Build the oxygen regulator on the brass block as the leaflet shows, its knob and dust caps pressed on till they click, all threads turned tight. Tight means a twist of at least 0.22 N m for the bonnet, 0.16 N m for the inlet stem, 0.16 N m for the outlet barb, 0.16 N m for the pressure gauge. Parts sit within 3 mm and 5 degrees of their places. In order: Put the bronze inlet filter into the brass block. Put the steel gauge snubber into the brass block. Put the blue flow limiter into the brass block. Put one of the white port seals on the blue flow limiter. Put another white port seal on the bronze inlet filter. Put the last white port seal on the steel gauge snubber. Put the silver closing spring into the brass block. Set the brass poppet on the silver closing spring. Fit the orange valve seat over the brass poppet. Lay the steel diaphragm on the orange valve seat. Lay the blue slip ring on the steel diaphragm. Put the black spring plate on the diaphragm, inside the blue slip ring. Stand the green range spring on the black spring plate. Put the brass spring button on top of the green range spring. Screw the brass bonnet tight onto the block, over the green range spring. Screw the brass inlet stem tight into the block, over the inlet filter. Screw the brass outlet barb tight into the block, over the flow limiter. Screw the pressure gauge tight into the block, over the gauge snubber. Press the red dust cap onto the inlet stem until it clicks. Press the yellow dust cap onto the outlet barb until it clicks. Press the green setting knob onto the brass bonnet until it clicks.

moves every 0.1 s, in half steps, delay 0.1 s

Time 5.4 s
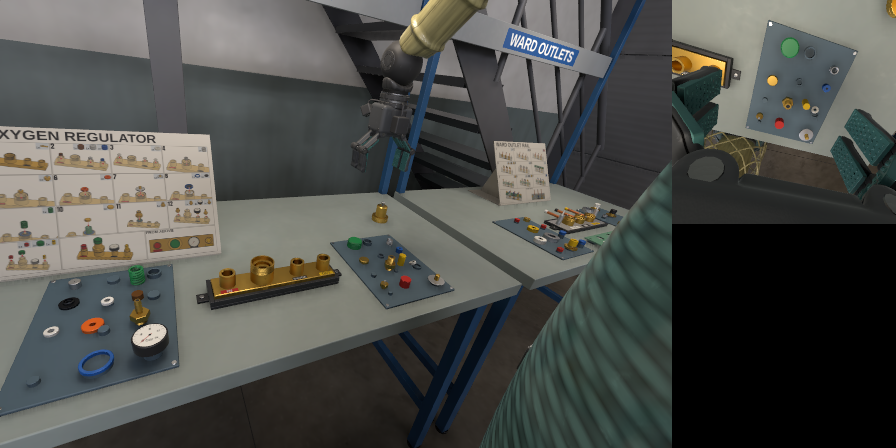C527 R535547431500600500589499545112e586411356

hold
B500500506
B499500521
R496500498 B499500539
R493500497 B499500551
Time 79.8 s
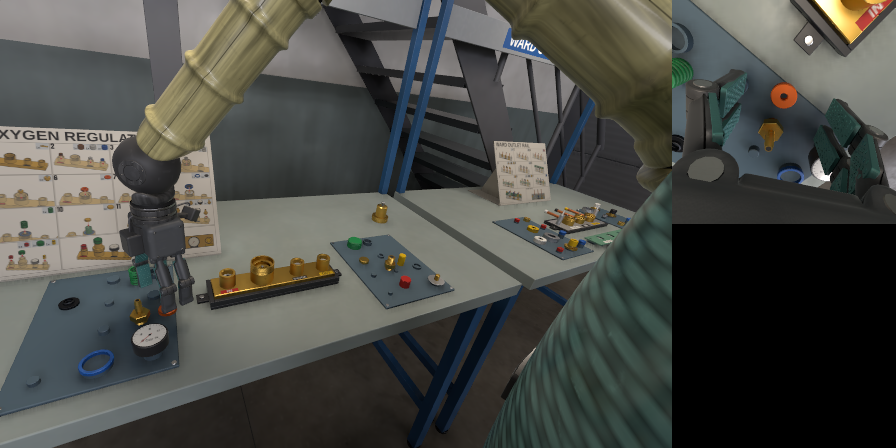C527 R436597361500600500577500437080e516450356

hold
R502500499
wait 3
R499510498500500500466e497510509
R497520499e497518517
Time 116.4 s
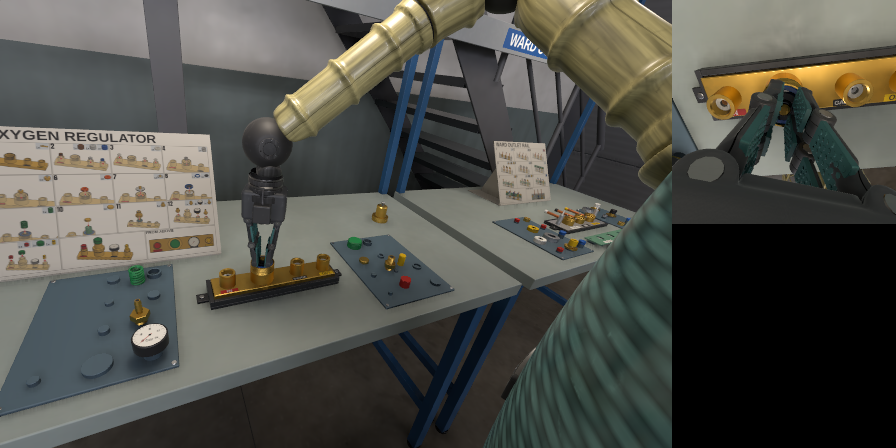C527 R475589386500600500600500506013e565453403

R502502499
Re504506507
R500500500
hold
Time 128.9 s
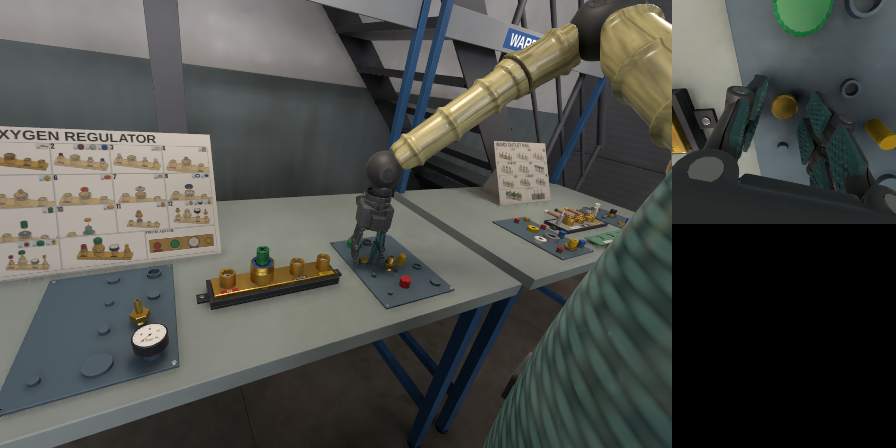C527 R535604420500600500599500511042e623463417

R499504498502502499479e497504502
Re498502501
R499500498500500500500
hold
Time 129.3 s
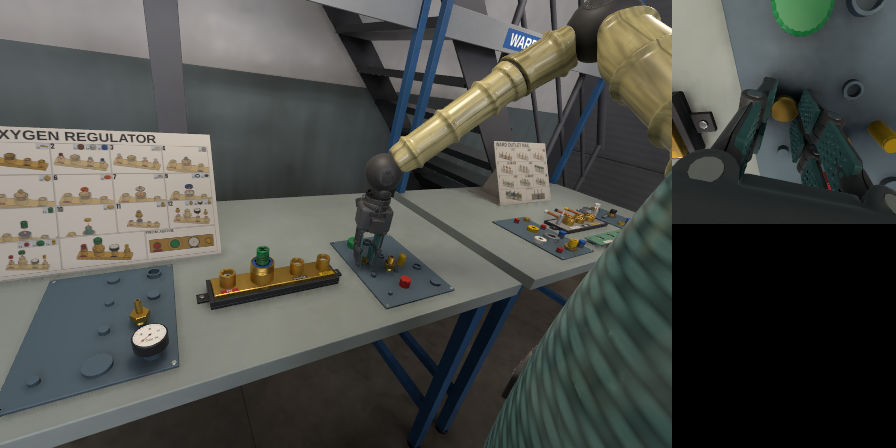C527 R535605420500600500600500510024e622464418

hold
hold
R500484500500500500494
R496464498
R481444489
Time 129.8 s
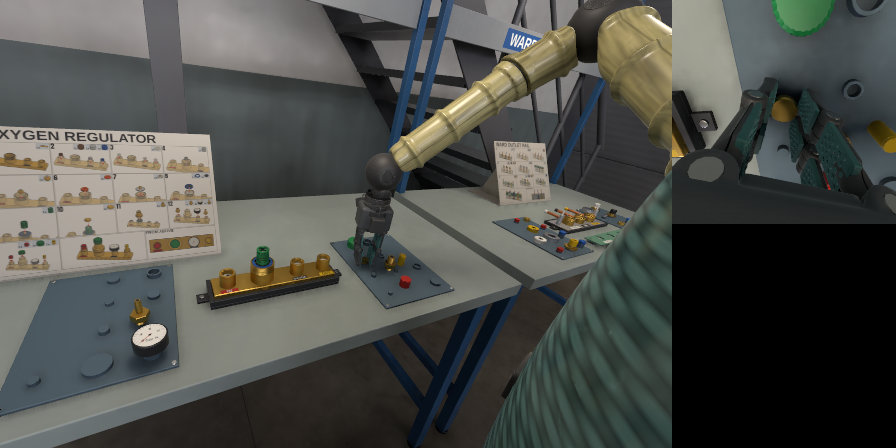C527 R535604420500600500599500510024e622463417

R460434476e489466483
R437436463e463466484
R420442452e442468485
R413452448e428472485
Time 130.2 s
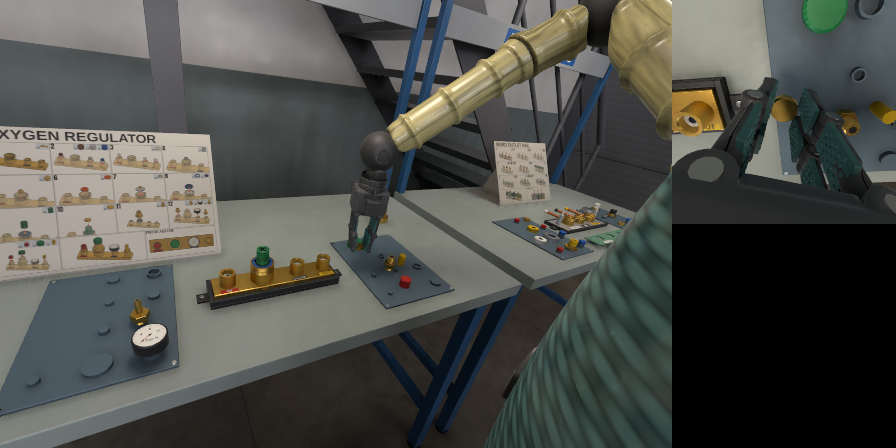C527 R528591416500600500599500510025e620456414

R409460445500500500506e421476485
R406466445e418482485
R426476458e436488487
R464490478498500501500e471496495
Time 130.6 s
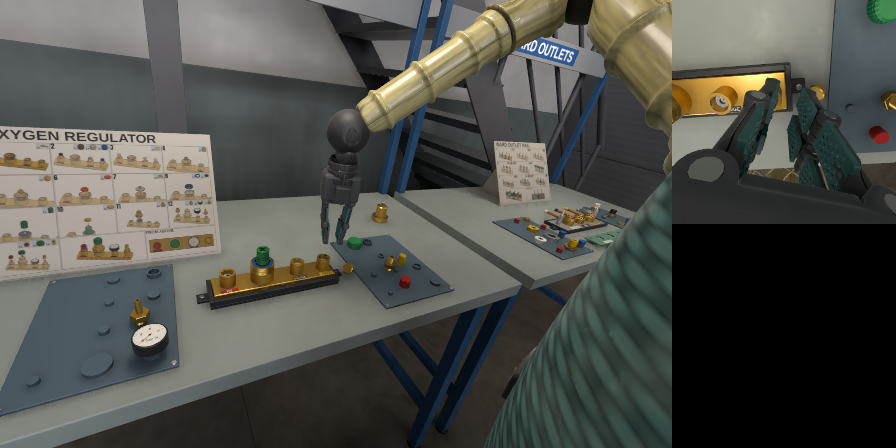C527 R508582405501600501599499510021e603450410

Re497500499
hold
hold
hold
